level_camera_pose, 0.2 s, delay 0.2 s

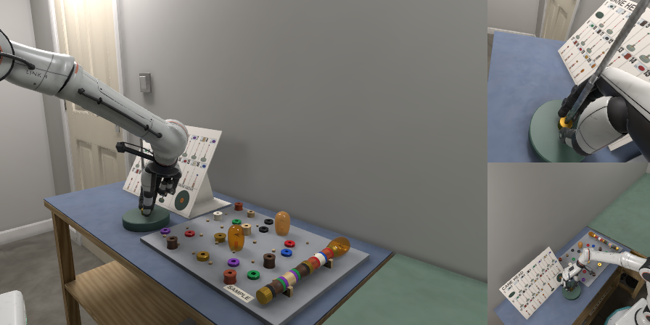R -295 378 971, -28 96 2, -15 -6 99, 16, tips 16 47 175, 35 83 177, 8 87 178, -14 61 79, -31 60 72. Base. Camera 429, 0 24 97, 100 0 0
R426594493472596502485494599016t500500500i500500500m500500500r500500500l500500500 B500500500

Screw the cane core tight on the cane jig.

R427595493473596506505495600001t518525492i496486495m500485494l501500500
